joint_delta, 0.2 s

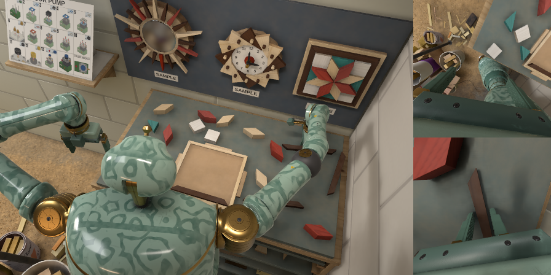R joints 98 47 -111 36 -100 91 -127, 583 -537 43, 0 0 -100, 100 -4 0, 34. L joints 137 63 -96 132 164 -123 113, 329 248 277, 0 0 -100, 0 -100 0, 110. Torso joints 287. Base. Camera -252 -181 1136, 61 4 -79, 8 -100 1

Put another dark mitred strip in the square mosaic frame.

R498499501498501499499500 B500500500
